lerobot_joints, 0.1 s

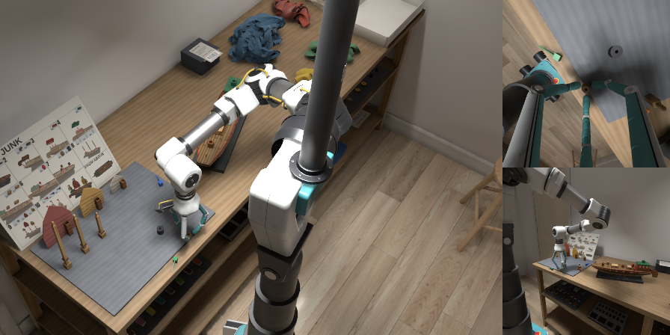R joints 53 41 -90 108 -124 78 -40, 345 -96 36, 0 0 -100, 37 -93 0, 26, tips 0 -19 200, 17 10 200, -16 10 199. Torso joints 521. Base. Camera -232 734 1524, 27 -59 -76, -89 -46 5
{"j1.pos": 53.4, "j2.pos": 40.7, "j3.pos": -89.5, "j4.pos": 108.1, "j5.pos": -124.3, "j6.pos": 77.5, "j7.pos": -40.4, "grip.pos": 15, "thumb_x.pos": 0.0, "thumb_y.pos": -19.3, "thumb_z.pos": 199.5, "index_x.pos": 16.7, "index_y.pos": 9.6, "index_z.pos": 199.8, "middle_x.pos": -16.4, "middle_y.pos": 9.6, "middle_z.pos": 199.4, "t1.pos": 521.4, "forward.pos": 0.0, "left.pos": 0.0, "turn_left.pos": 0.0}

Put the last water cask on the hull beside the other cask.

{"j1.pos": 52.7, "j2.pos": 40.4, "j3.pos": -89.8, "j4.pos": 107.0, "j5.pos": -125.0, "j6.pos": 76.6, "j7.pos": -40.7, "grip.pos": 15, "thumb_x.pos": 0.0, "thumb_y.pos": -18.9, "thumb_z.pos": 199.5, "index_x.pos": 16.8, "index_y.pos": 9.8, "index_z.pos": 199.7, "middle_x.pos": -15.8, "middle_y.pos": 9.3, "middle_z.pos": 199.3, "t1.pos": 521.4, "forward.pos": 0.1, "left.pos": 0.1, "turn_left.pos": 0.0}
